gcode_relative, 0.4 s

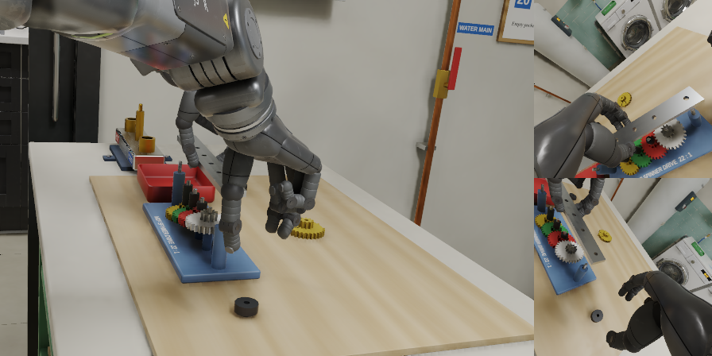R 439 -230 111, 0 0 -100, 87 50 0, 58, tips 15 10 124, 24 83 125, 7 83 125, -10 40 66, -21 39 59. L 449 -9 129, 1 -1 -100, -100 1 -1, 23, tips 15 -27 124, 24 -65 126, 6 -65 125, -10 -43 56, -22 -42 51. Base. Camera 194 -827 355, 37 89 -28, 93 -36 10

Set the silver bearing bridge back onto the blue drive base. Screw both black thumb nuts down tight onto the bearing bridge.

T1 G91 G1 X0.0 Y0.0 Z0.0 A0.0 B0.0 C0.0 S58.4
T2 G91 G1 X-5.8 Y-0.2 Z-24.0 A-0.3 B0.0 C0.8 S7.6
